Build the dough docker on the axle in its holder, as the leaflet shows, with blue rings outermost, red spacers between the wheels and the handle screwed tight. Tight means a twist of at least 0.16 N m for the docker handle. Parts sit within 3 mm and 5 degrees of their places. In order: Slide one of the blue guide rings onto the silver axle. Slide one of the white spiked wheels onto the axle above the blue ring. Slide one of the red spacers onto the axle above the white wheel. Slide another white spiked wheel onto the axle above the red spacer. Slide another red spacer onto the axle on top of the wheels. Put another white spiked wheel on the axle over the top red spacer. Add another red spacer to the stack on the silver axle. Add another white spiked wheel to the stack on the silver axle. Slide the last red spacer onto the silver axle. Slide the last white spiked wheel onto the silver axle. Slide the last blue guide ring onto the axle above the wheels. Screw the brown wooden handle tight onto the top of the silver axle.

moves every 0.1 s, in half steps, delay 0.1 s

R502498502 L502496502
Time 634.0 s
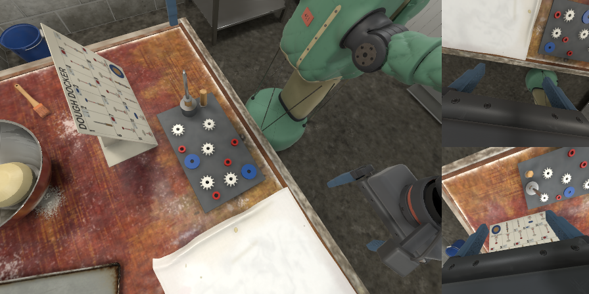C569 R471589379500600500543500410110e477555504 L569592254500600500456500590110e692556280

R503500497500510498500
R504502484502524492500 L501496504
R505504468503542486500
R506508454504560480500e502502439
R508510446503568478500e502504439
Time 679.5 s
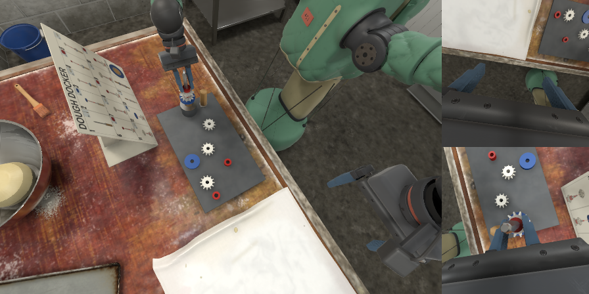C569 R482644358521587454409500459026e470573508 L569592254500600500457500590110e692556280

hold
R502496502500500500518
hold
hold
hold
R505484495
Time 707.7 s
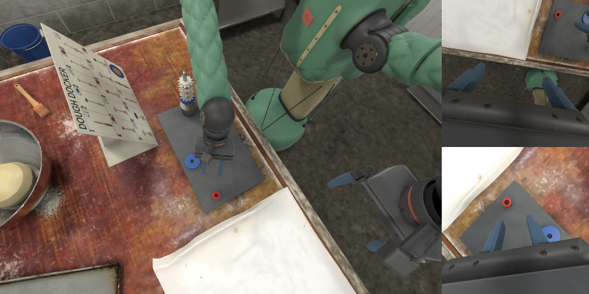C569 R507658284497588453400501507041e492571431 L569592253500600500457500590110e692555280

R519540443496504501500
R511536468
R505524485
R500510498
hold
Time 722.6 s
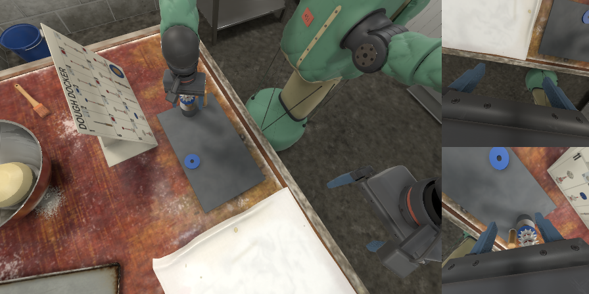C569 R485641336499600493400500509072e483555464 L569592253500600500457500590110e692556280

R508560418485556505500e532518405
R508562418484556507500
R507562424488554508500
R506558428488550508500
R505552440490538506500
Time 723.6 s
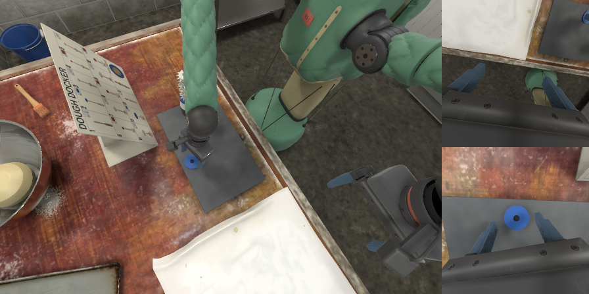C569 R487670302482597482430500572072e498563429 L569592254500600500457500590110e692555280

hold
hold
R500520502
R498542502
R498542502
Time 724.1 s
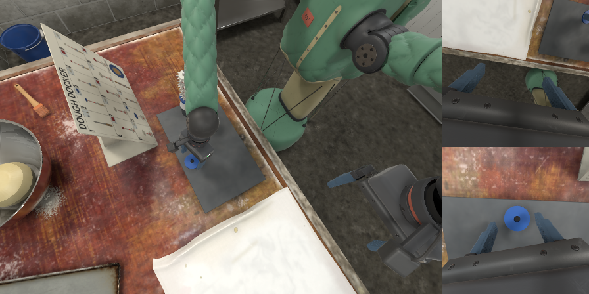C569 R487672302482597482430500572072e498564428 L570592254500600500456500590110e692555280

R500526502
R502510502
R502502502
hold
R502498502500500500474
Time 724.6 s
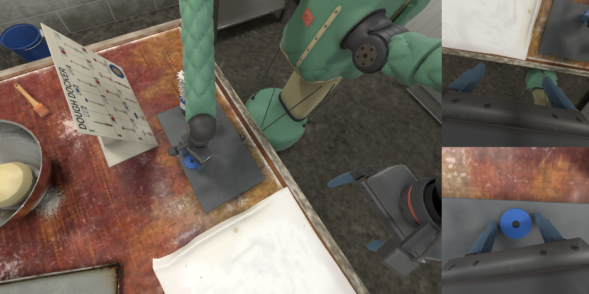C569 R487679302482597482430500572072e497568426 L569592254500600500457500590110e692555280

hold
hold
hold
hold
hold
R499472512500498500500e500500500
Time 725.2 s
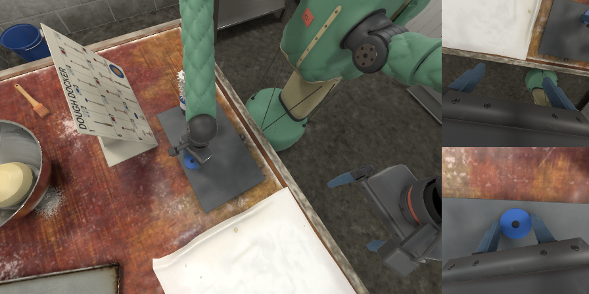C569 R487679302482597482430500572056e497568426 L569592254500600500457500590110e692555280

R499444522500492500500e496482518
R497418540498480500500e484468546
R497410557500470500500e471472565
R493404566500466500500e466472578
R495406569500466500500
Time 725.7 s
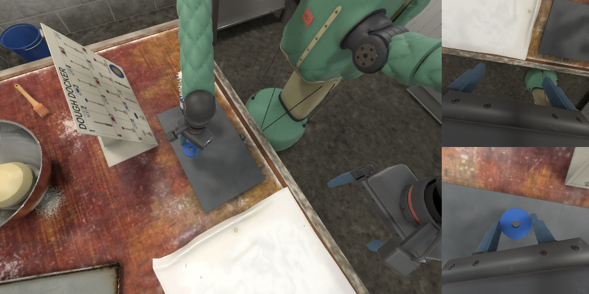C569 R486663311484597479419500559056e494559437 L569592254500600500457500590110e692555280

R495408569500466498500
R495410569500466498500
R495404569500464500500
R496404571500464500500
R496406571500464498500e481494576
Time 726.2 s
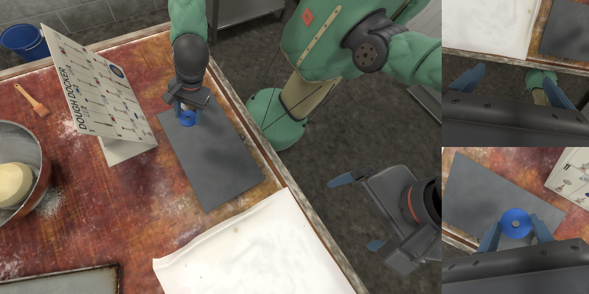C569 R485639328492596475405500531056e487550463 L569592254500600500456500590110e692555280

R494410572500466498500
R493418578502468500500
R492430582502472500500
R493454578500482498500
R492478572500492498500
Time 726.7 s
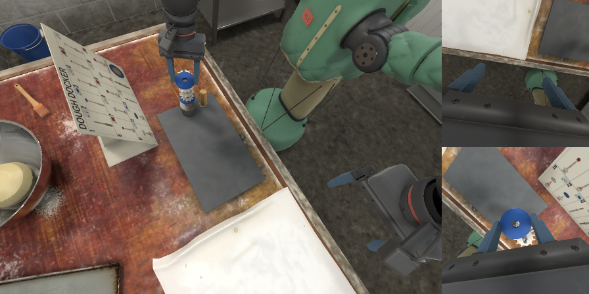C569 R483618348499596474400500503056e483547487 L569592254500600500457500590110e692556280

R494498554
R496504534e496504516
R498504516e498504500
hold
R501498504
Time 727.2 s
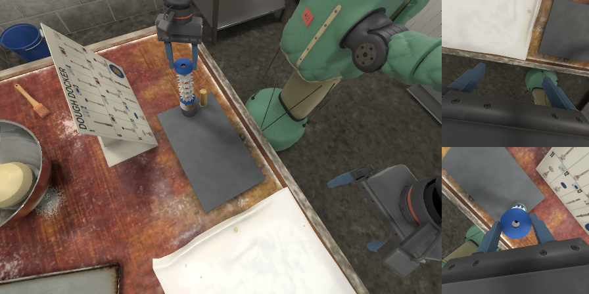C569 R482618358500597474400500501056e482547498 L569592253500600500457500590110e692556280

hold
hold
hold
R502504502
R502512502
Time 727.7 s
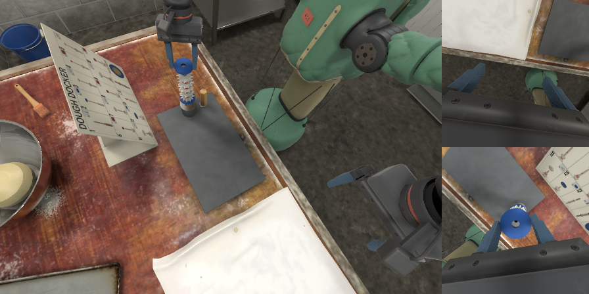C569 R481618358500597474400500502056e482548499 L569592254500600500457500590110e692556280

R501522504
R501526504
R501524504
R502514502
R502508502
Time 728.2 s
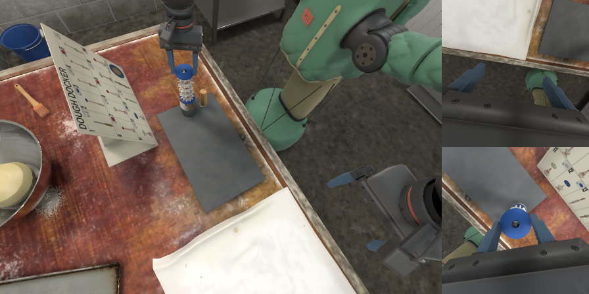C569 R482624358500597474400501501056e480550498 L569592254500600500457500590110e692556280

R502506502
hold
hold
hold
R502498502500500500517
hold
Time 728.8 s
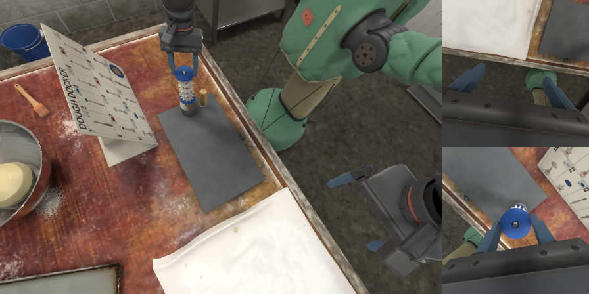C569 R482626358500597474400500502056e480551498 L569592254500600500457500590110e692556280

hold
hold
R503488505502494500500
R510474508504482501500
R521468509508468502500
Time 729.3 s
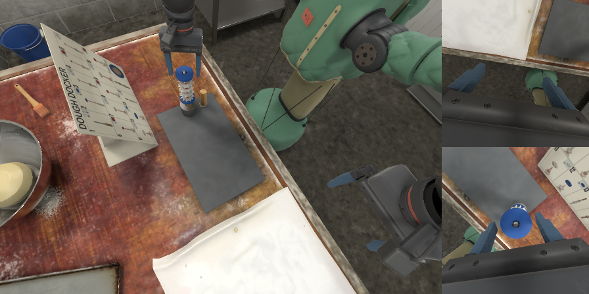C569 R482625358500597475400500500073e480551498 L569592254500600500457500590110e692556280

R528478504514452503500e496512462
R535488498518440504500e496514446
R539496492517436506500e498514438
R541498491515436507500e500512438
R545500492514438509500
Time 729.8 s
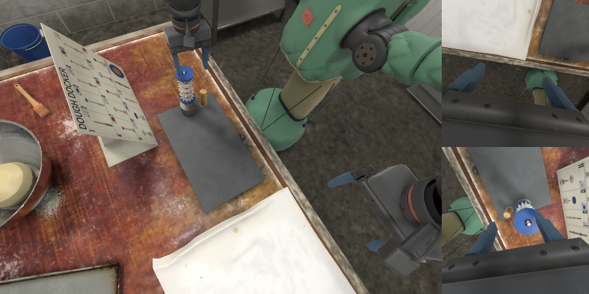C569 R489621358505599488410500457073e480552491 L569592253500600500457500590110e692556280

R542504497514438511490
R541514501513438513500
R532524505511440515500
R521532509509438516500e499514467
R507534514507438516500e496514481
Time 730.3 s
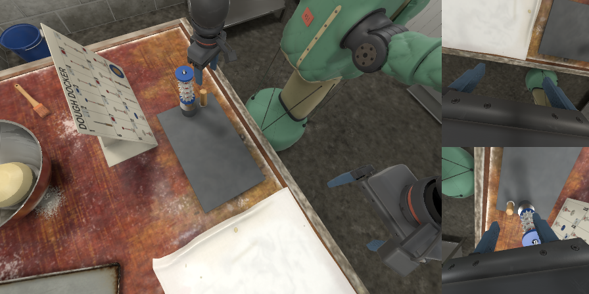C569 R499625357497600502448500415063e480553480 L569592254500600500457500590110e692556280

R500538516505438515500e492518488
R494536517502440517500
R490538518500438518500
R488536518498438518500
R487538520498438518500e483526521
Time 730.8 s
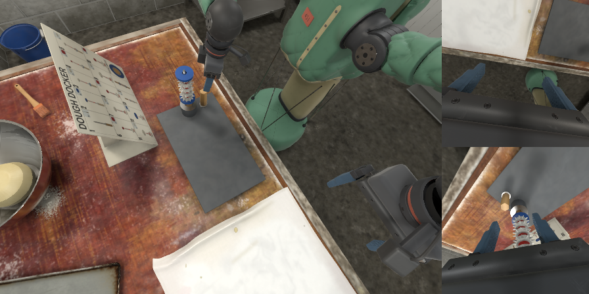C569 R499635360481598499503499400063e478556481 L569592254500600500457500590110e692556280

R489536520496440518500e483526529
R493538523492438517500e479536540
R495538521493444515500e476542542
R493536521492452510500e482538535
R495534515494466507500
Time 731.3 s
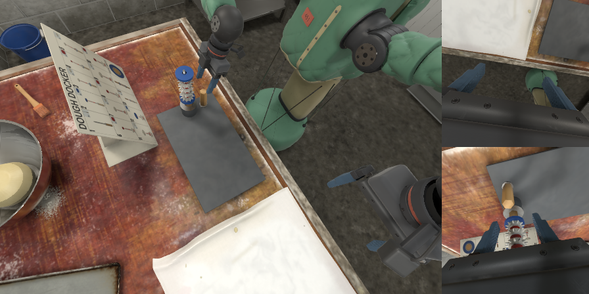C569 R496646365471594481555500417063e474563492 L569592254500600500457500590110e692556280

R498530510497484503500
R501520504498494502500
hold
R502498502
hold
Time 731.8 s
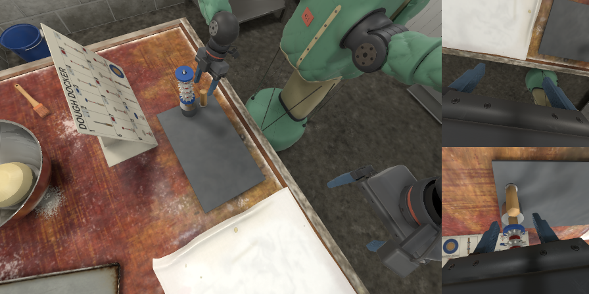C569 R495653366472592473568500427063e472568497 L569592253500600500457500590110e692556280

R502498502
hold
hold
hold
R502498502
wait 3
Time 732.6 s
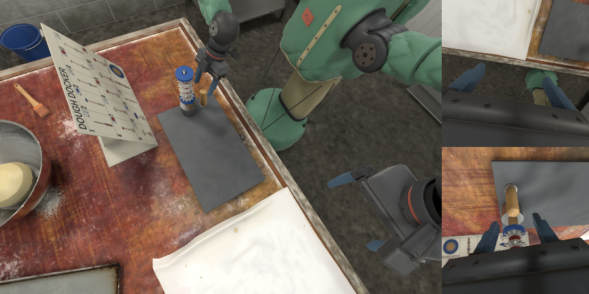C569 R495653366472592473568500427063e471568497 L569592254500600500457500590110e692556280

R502508502508500492500
R501520504516502483500
R499536504514502485500
R499548504508502492500
R499546504
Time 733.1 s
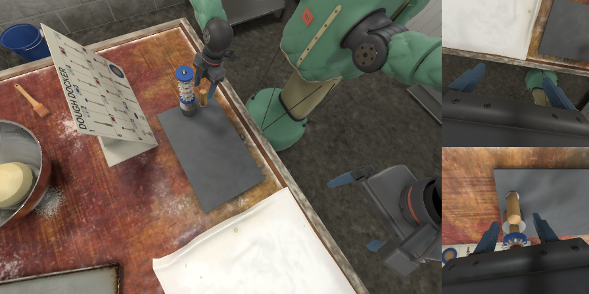C569 R495659367480596482567500426063e470571494 L569592253500600500457500590110e692556280

R502532502500500498500
R502518502
R502508502e499506487
R502502502
hold
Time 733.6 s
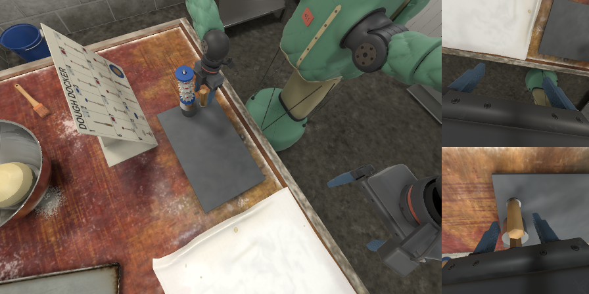C569 R495666367481597482567500426063e469576492 L569592254500600500457500590110e692556280

hold
R500496502500500500460
R502496502500500500460
R502496502500500500460
R502498502500500500468
hold
